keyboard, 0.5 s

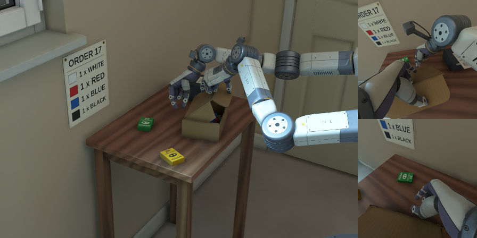R 19 862 1692, 3 82 -58, -93 24 28, 7, tips 15 31 125, 15 62 125, 7 43 74, -10 40 66, -22 39 60. L 150 778 1651, 11 93 36, 98 -5 -18, 56, tips 16 2 125, 15 -95 125, 7 -43 74, -10 -40 66, -21 -39 59. Base. Camera 927, 1 48 88, 100 -2 0

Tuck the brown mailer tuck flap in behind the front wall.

R> f2 s1 x1 L> x1 thumb -1 0 -1
